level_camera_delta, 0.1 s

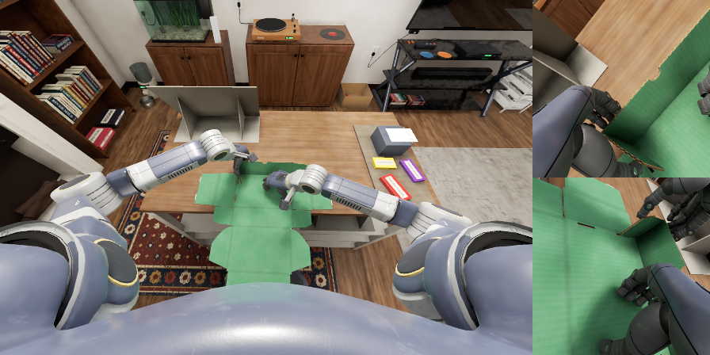R 35 647 315, 0 100 0, -79 0 61, 60, tips 15 9 125, 21 84 125, 5 84 125, -13 85 122, -28 87 109. L -100 593 405, -4 99 -11, -31 -12 -94, 60, tips 15 -10 124, 21 -85 125, 4 -85 126, -12 -85 122, -27 -84 111. Base. Head 0 60. Camera 1485, 0 86 51, 100 0 0

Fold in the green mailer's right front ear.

R502510498499500499504t503499500i500500500m499505502r500499500l500501500 L485478490508514496499t500501501i500501500m500500500r500500500l499497498 B500500500 E501500
